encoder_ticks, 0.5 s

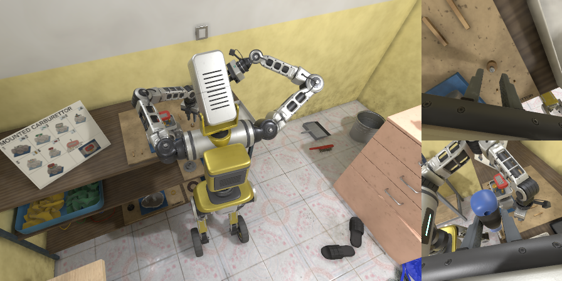R joints 139 63 -104 118 -27 58 -33, 324 -85 402, 5 83 -56, 100 -6 -1, 32. L joints 106 17 -117 91 106 -69 29, 452 48 76, 0 0 -100, -63 -78 0, 30. Torso joints 421. Base. Camera -554 189 1057, 63 -16 -76, -27 -96 -1
3633,2765,868,3391,1741,2703,1672,32,3250,2237,721,3084,3250,1268,2377,30,421,0,0,2048

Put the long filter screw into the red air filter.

3634,2765,868,3391,1741,2703,1672,23,3212,2232,708,3073,3222,1296,2380,22,421,0,0,2048
